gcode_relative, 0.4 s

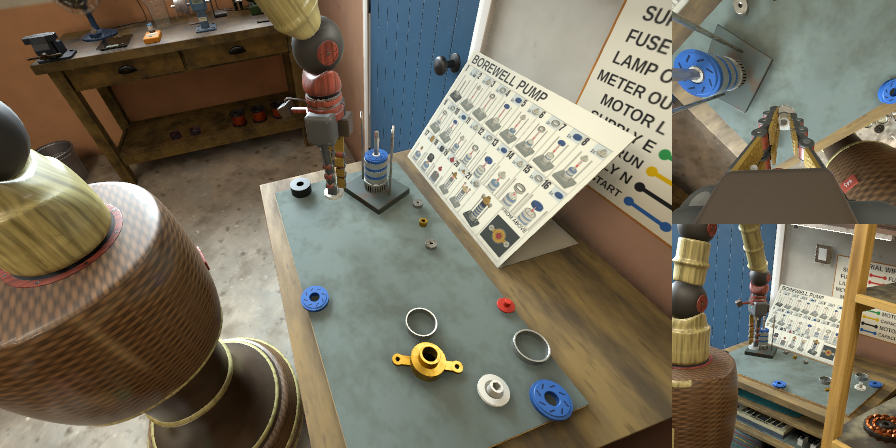R 511 -88 109, 1 0 -100, -79 -62 -1, 16. Base. Camera 218 -561 555, 36 59 -72, 81 -58 -8

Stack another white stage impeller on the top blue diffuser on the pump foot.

G91 G1 X55.2 Y1.2 Z80.0 A0.3 B0.1 C0.5 S12.0
